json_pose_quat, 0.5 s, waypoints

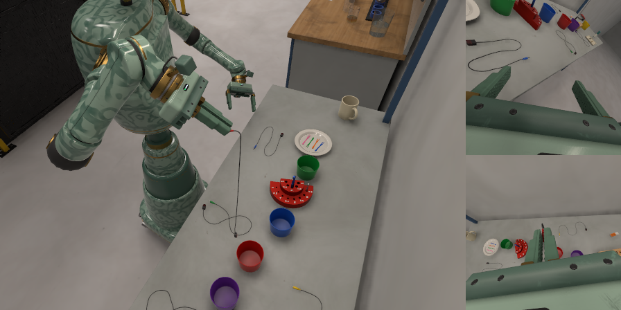R 391 -548 612, 78 -13 -62, -17 -99 0, 6. L 393 101 118, 16 -90 -40, -89 -30 34, 110. Base. Camera 450 -994 1033, -6 66 -75, 100 7 -2
{"right": {"position": [0.391, -0.548, 0.612], "rotation": [0.036, 0.896, -0.076, 0.436], "gripper": 0.006}, "left": {"position": [0.393, 0.101, 0.118], "rotation": [0.427, 0.729, -0.408, 0.346], "gripper": 0.110}, "base": [0.000, 0.000, 0.000]}

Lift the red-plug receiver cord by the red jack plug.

{"right": {"position": [0.417, -0.569, 0.613], "rotation": [0.038, 0.895, -0.076, 0.438], "gripper": 0.000}}
